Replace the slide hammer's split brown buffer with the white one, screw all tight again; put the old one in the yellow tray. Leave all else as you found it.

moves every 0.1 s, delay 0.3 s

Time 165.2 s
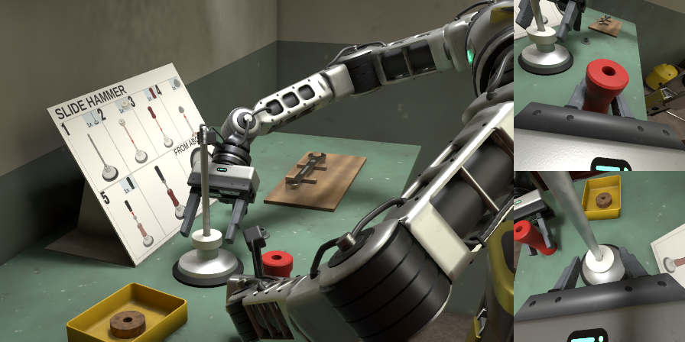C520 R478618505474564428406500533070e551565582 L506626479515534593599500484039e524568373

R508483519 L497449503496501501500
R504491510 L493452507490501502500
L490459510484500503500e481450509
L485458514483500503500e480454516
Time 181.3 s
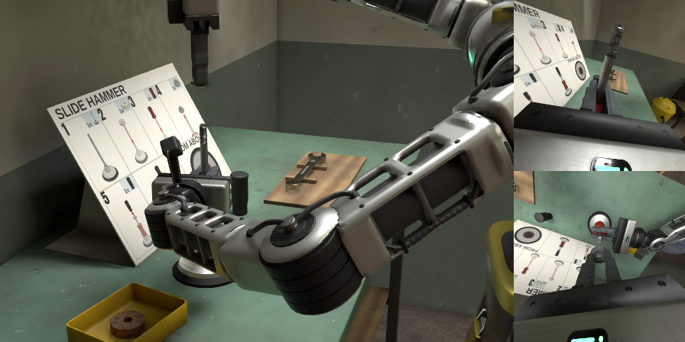C520 R477555505499600500519500402018e531518549 L479593512516503599599500484012e511577401

R499524501
R499518500
R499512500
R498507501
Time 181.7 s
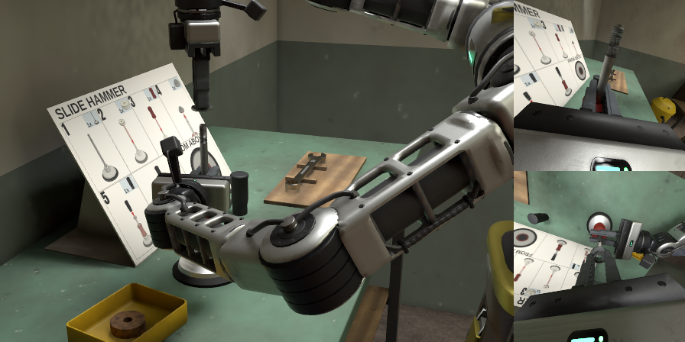C520 R477566505499600500519500402018e530524552 L479593512516503599599500484012e511577401

R498505501
hold
R499502501
hold
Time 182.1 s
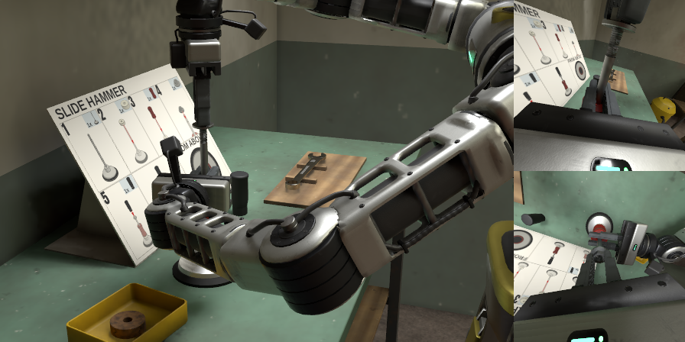C520 R477571505499600500519500402018e530526553 L479593512516503599599500484012e511577401

hold
R499507501
R499512501
R498512501
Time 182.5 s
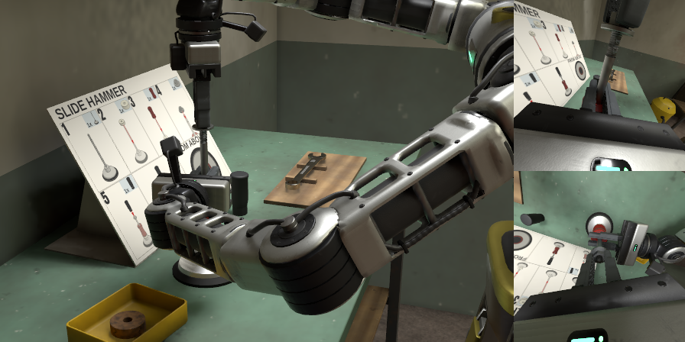C520 R477571505499600500519500402018e530526553 L479593512516503599599500484012e511577401

R498508501500503499500
R499505501500523500500
R498502501500544500500e501495500
R498502501500552500500
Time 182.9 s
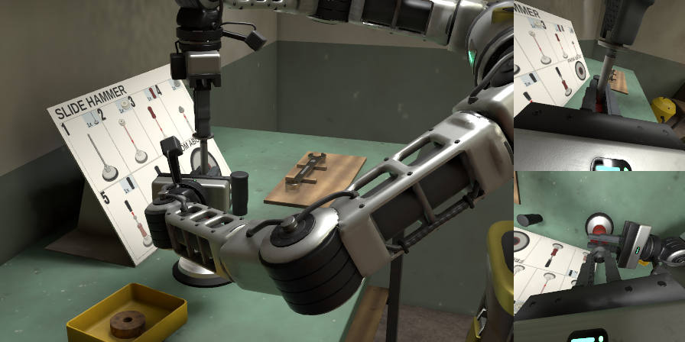C520 R477575505500600500518500402018e530528553 L479593512516503599599500484012e511577401

R498502501500554500500
R498502501500555500500
R498502501500555500500
R498502501500555500500
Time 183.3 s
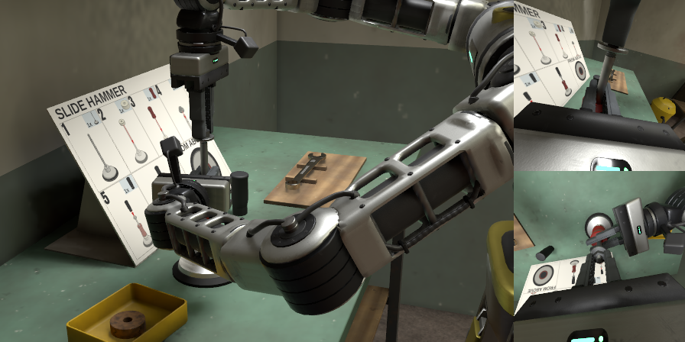C520 R477575505500600500447500415018e530526553 L479593512516503599599500484012e511577401

R498502500500554500500
R498502500500554500500
R498502500500554500500
R498502500500555500500e501492498
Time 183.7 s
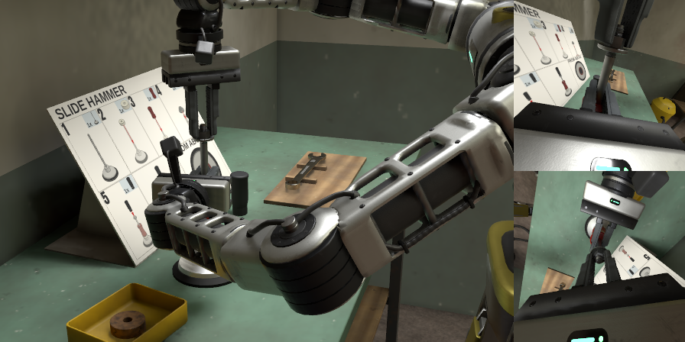C520 R478575505500600500404500473018e530526553 L479593512516503599599500484012e511577401

R497502500500555500500
R497502500500554500500
R497502501500554500500
R497502501500555500500
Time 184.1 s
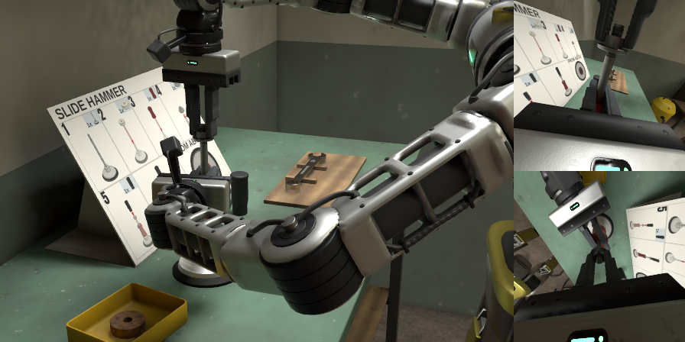C520 R478575505500600501421500561018e531523552 L479593512516503599599500484012e511577401

R497502501500555501500
R497502501500554501500
R497502501500554500500
R497502501500555500500
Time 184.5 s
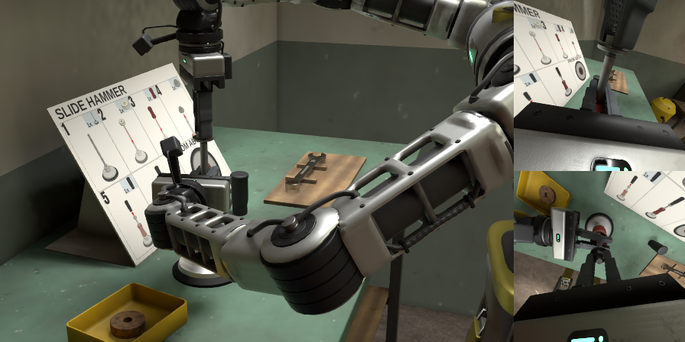C520 R478575505500600500492500600018e531521552 L479593512516503599599500484012e511577401

R497502501500555500500
R497502501500554500500
R497502502500554500500
R497502502500555500500e503490497
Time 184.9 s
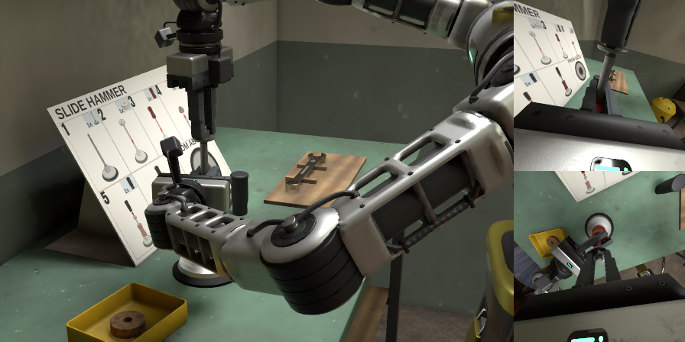C520 R478576504501600500568500573018e532519552 L479593512516503599599500484012e511577401

R497502502500555500500
R498502502501554500500
R498502502501550500500
R498502502500532500500
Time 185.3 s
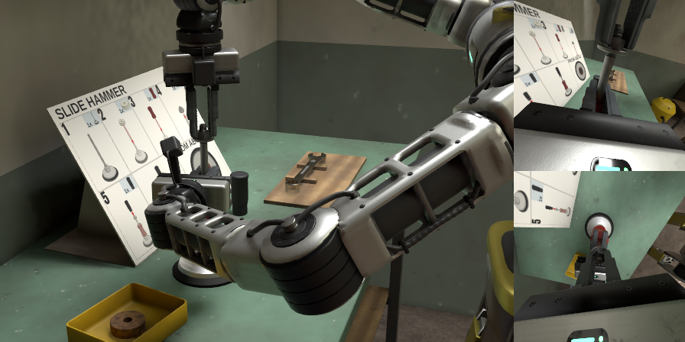C520 R478576504500600499600500499018e533515551 L479593512516503599599500484012e511577401

hold
hold
hold
R498502502500500500523
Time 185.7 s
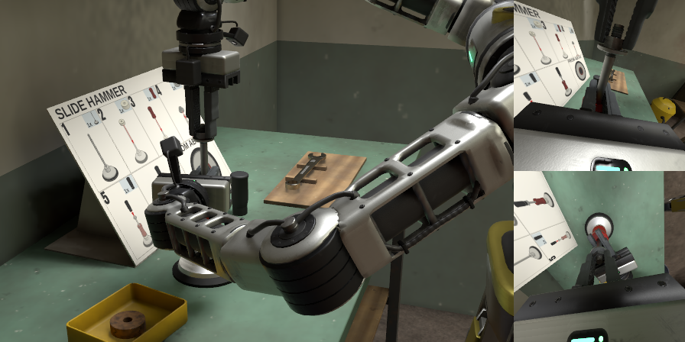C520 R478576504500600500588500452018e533513550 L479593512516503599599500484012e511577401

hold
hold
R499501500
R499501500500487500500
R499500500500466500500
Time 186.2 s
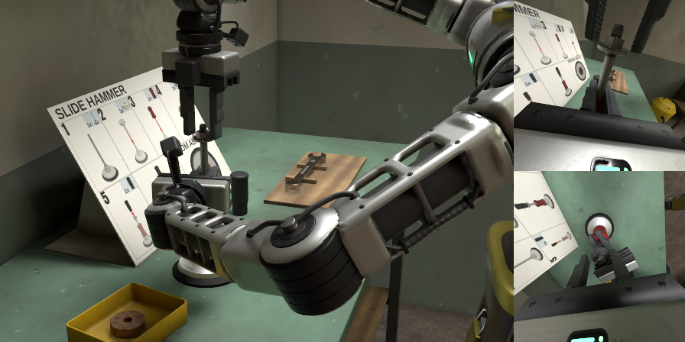C520 R477576505500600500588500452041e533513550 L479593512516503599599500484012e511577401

R499500500500452500500
R498500500500448500500
R498501500500448500500
R499501501500448500500
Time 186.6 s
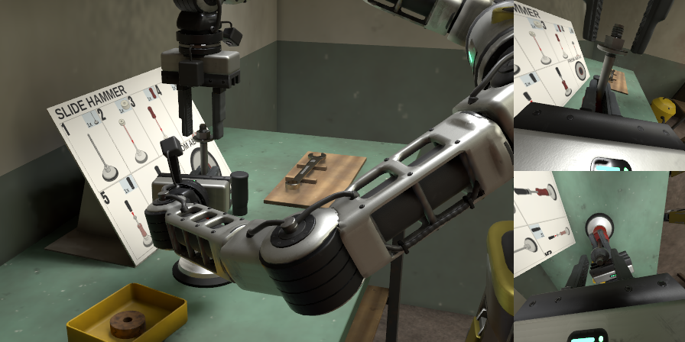C520 R477576505500600500599500484041e533515551 L479593512516503599599500484012e511577401

R499501501500448500500
R499501500500447500500
R499501500500447500500
R498501501500448500500
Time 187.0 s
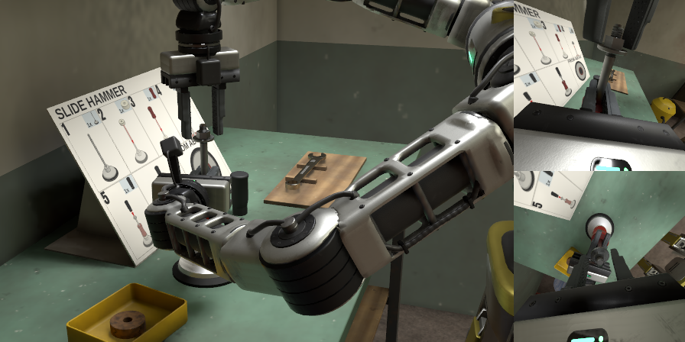C520 R477576505500600499586500552041e532518552 L479593512516503599599500484012e511577401

R499501501500448500500
R499501500500448500500
R499501500500447500500
R498501501500447500500
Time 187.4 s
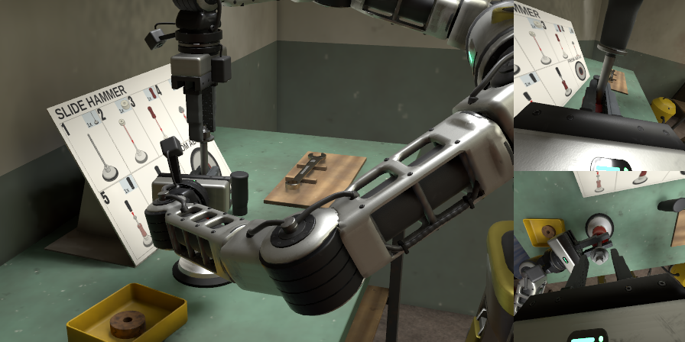C520 R477576505500600500522500598041e531521552 L479593512516503599599500484012e511577401

R498501501500448500500e500502501
R499501501500448500500
R499501500500447500500
R499501500500447500500
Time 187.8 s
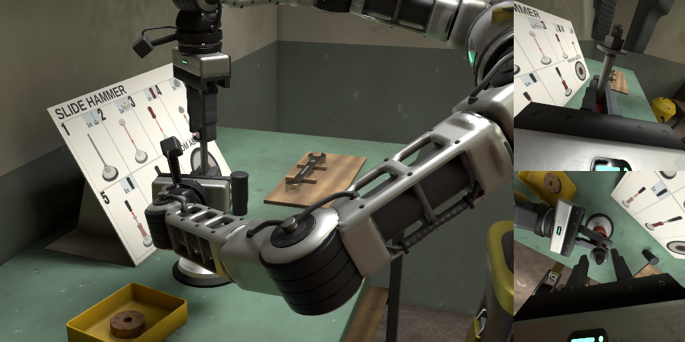C520 R477576505500600500445500583041e531523553 L479593512516503599599500484012e511577401

R499501501500448500500
R499501501500448500500
R498501500500448500500
R498501500500447499500
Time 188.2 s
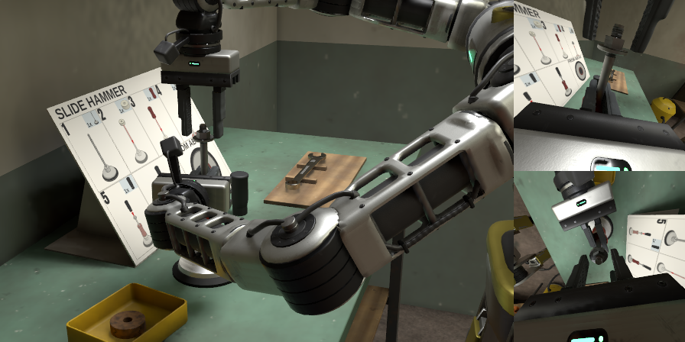C520 R477576505500600501400500508041e530525553 L479593512516503599599500484012e511577401

R499501500500447499500
R499501501500448500500
R499501501500448500500
R499501500500447500500
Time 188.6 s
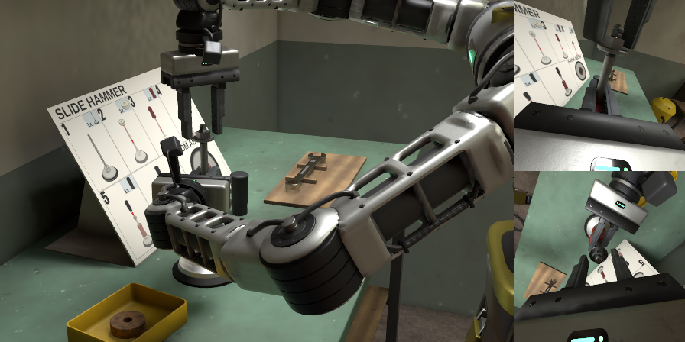C520 R477576505500600500419500442041e530526553 L479593512516503599599500484012e511577401

R499501500500459500500
R499501501500481500500
hold
hold
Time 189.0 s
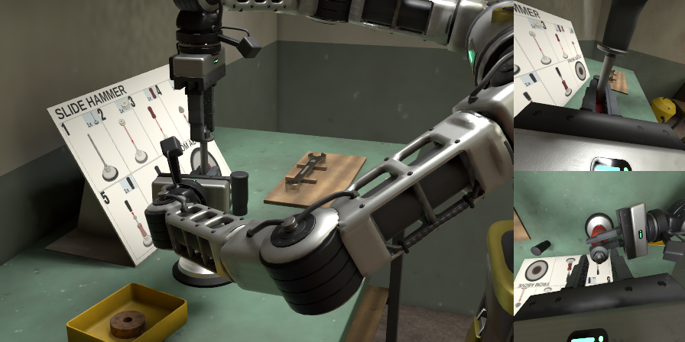C520 R477576505500600500486500401041e530528553 L479593512516503599599500484012e511577401

R498501500500500500467
hold
hold
hold
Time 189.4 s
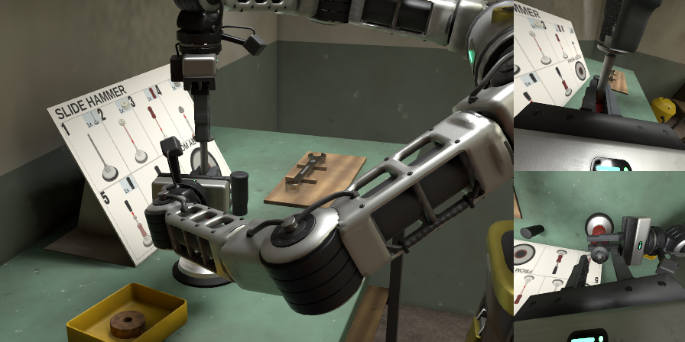C520 R477576505499600500503500400041e530528554 L479593512516503599599500484012e511577401

R499501501500504499500
R499501501500523499500e501494499
R499502501500543500500
R499502501500552500500
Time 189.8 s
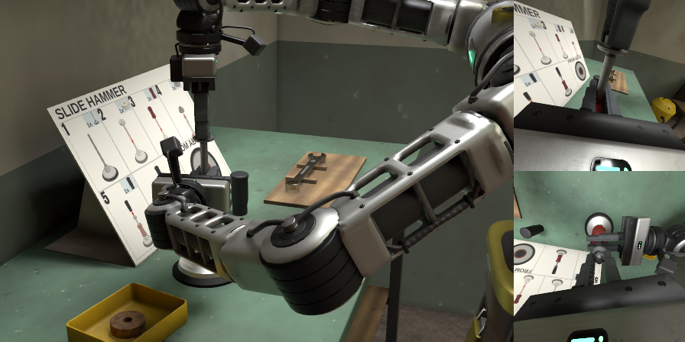C520 R477576504499600500502500400018e530528553 L479593512516503599599500484012e511577401

R499502501500553500500
R499502501500553500500
R499502500500553500500
R498502500500554500500
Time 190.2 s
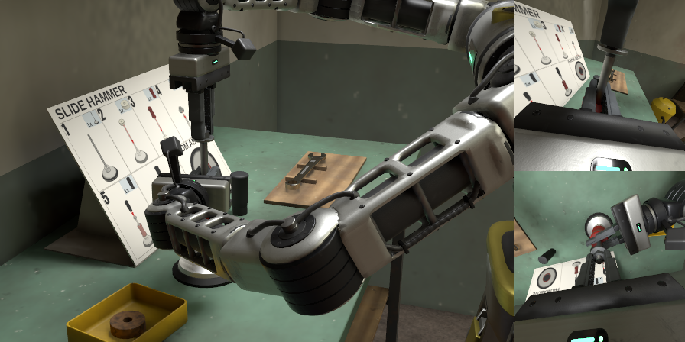C520 R477576505500600500442500419018e530526553 L479593512516503599599500484012e511577401

R498502500499554500500
R498502500499553500500
R498502500500553500500
R498502500500553500500
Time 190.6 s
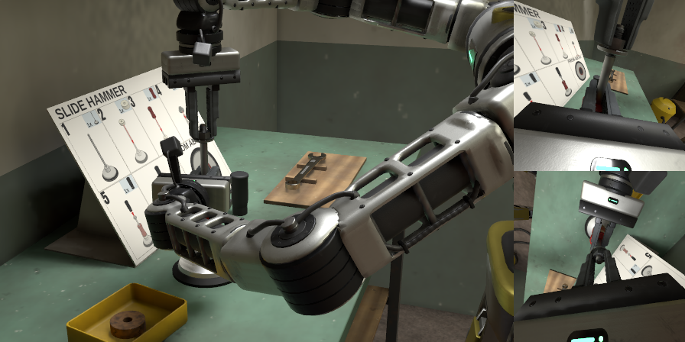C520 R478576505500600501401500487018e530525553 L479593512516503599599500484012e511577401

R497502500499553500500
R497502500500554500500
R497502500500554500500
R497502500500553500500e502493499
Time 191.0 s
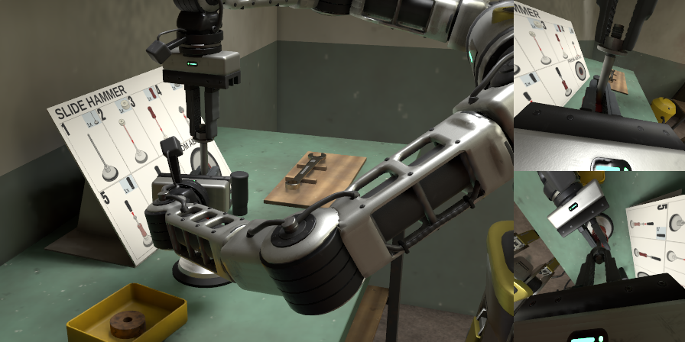C520 R478576505500600500422500563018e531524553 L479593512516503599599500484012e511577401

R497502501500553500500
R497502501500554500500
R497502501500554500500
R497502501500553500500
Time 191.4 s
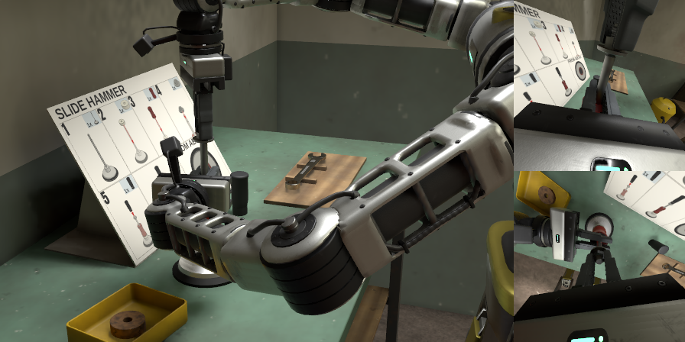C520 R478576505501600500492500600018e531521552 L479593512516503599599500484012e511577401

R497502501500553500500
R497502501500554500500
R497502502500554500500
R497502502500553500500
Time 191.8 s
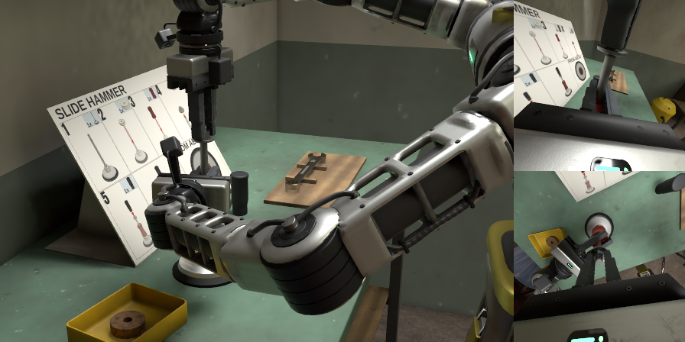C520 R478576504501600500568500574018e532519552 L479593512516503599599500484012e511577401

R497502502500553500500e503490497
R498502502500553500500
R498502502500550500500
R498502502500531500500
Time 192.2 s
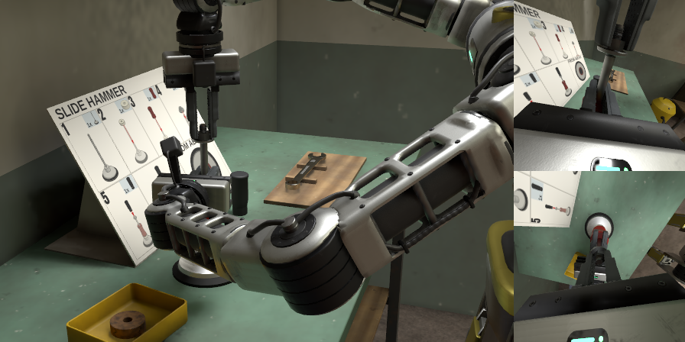C520 R478576504500600499600500501018e532516551 L479593512516503599599500484012e511577401

hold
R498502502500502500500
hold
hold
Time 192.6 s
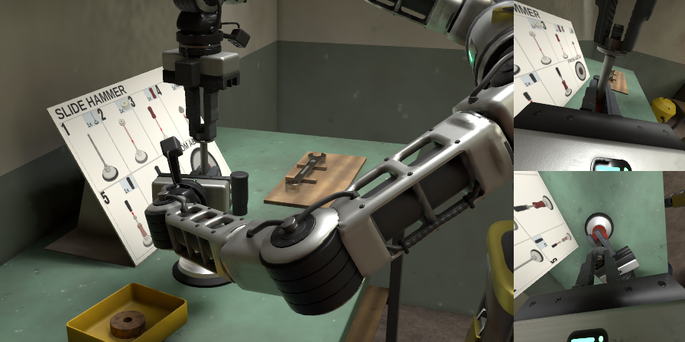C520 R477576504500600500585500447018e533514550 L479593512516503599599500484012e511577401

R498502502500499500523
hold
hold
hold
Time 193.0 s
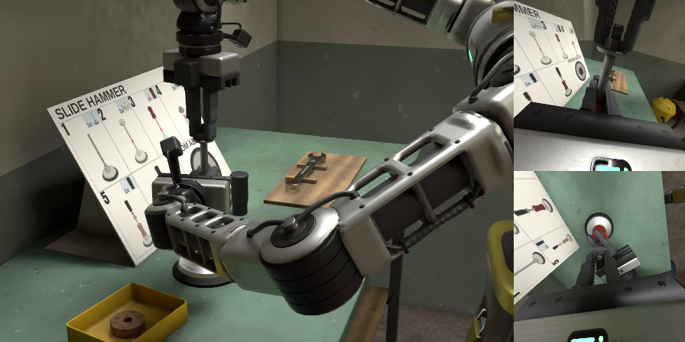C520 R477576504500600499584500445018e533513550 L479593512516503599599500484012e511577401

R499501500500496500500
R499500500500478500500
R499500500500458500500
R499500501500449500500
